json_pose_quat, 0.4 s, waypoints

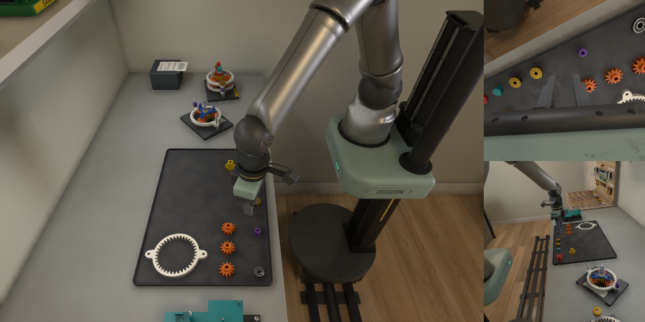R 417 320 68, 0 0 -100, 34 94 0, 24. Base. Camera 441 762 662, 0 -71 -71, -100 0 1
{"arm": {"position": [0.417, 0.320, 0.068], "rotation": [0.001, -0.170, -0.985, 0.000], "gripper": 0.024}, "base": [0.000, 0.000, 0.000]}

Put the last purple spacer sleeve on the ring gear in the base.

{"arm": {"position": [0.399, 0.363, 0.044], "rotation": [0.001, -0.170, -0.985, -0.002]}}
